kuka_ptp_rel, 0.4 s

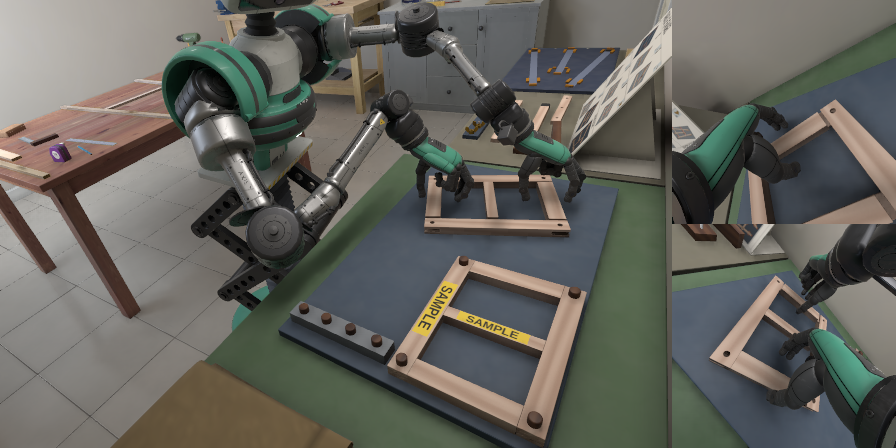R joints 50 33 -50 125 26 -97 53, 468 -59 46, -3 -1 -100, 99 13 -3, 59, tips 15 6 124, 23 80 126, 6 80 125, -10 41 62, -21 40 56. L joints 106 7 -110 67 61 -62 82, 667 -25 42, 4 -1 -100, -99 -14 -4, 62, tips 16 -12 124, 24 -86 125, 7 -92 125, -10 -41 62, -22 -40 56. Torso joints 190. Base. Camera 604 -827 519, -38 73 -56, 92 37 -13

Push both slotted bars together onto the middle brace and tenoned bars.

R: PTP_REL {A1 0.85, A2 3.85, A3 9.29, A4 -3.51, A5 8.32, A6 4.02, A7 -4.84}
R: GRIP(60.4)
R: SET_thumb({thumb_x -0.4, thumb_y 3.5, thumb_z -0.1})
R: SET_index({index_x 0.0, index_y 1.6, index_z 0.2})
R: SET_middle({middle_x 0.1, middle_y 1.4, middle_z 0.1})
R: SET_ring({ring_x 0.1, ring_y 0.2, ring_z 0.9})
R: SET_little({little_x 0.1, little_y -0.6, little_z 2.1})
L: PTP_REL {A1 5.36, A2 13.25, A3 1.42, A4 20.45, A5 -0.52, A6 -4.25, A7 8.71}
L: GRIP(60.9)
L: SET_thumb({thumb_x 0.2, thumb_y -0.9, thumb_z -0.3})
L: SET_middle({middle_x 0.3, middle_y 5.7, middle_z 0.1})
L: SET_ring({ring_x 0.1, ring_y 0.1, ring_z 1.6})
L: SET_little({little_x 0.2, little_y -0.5, little_z 1.2})
